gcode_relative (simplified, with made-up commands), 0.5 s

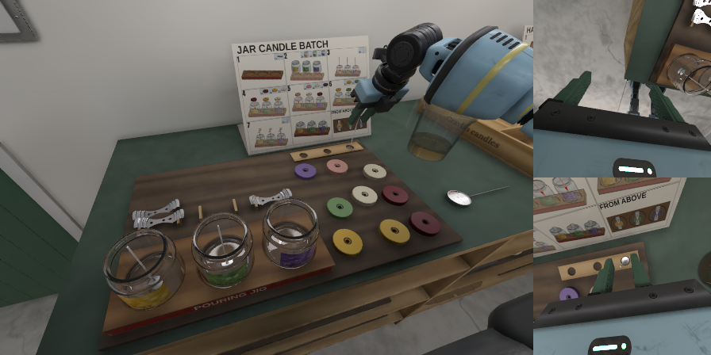R 679 -419 112, 42 0 -91, 0 -100 0, 29. L 405 302 192, 0 1 -100, -1 -100 -1, 98. Base. Head -16 42. Camera 211 -23 404, 71 -20 -68, -28 -96 0

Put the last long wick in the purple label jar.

T1 G91 G1 X0.3 Y-0.2 Z-0.4 A0.0 B0.0 C0.0 S0.0
